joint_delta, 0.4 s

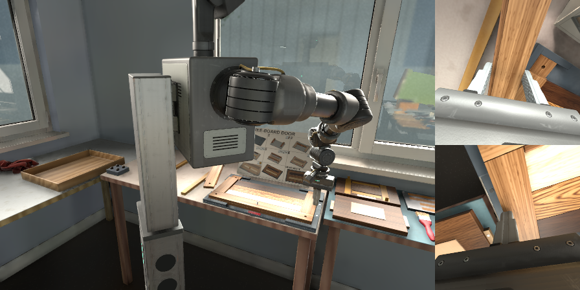R joints 83 -7 -127 68 -54 7 -47, 524 -15 44, 0 0 -100, -59 81 0, 0. L joints 80 74 -124 138 -59 -38 22, 253 417 94, 8 5 -100, 84 -54 4, 55. Torso joints 816. Base. Camera -207 -756 593, 35 89 -30, 93 -36 0

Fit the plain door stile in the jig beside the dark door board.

R486495492480509502491501 L535348499481455527846490 T496 B500500500
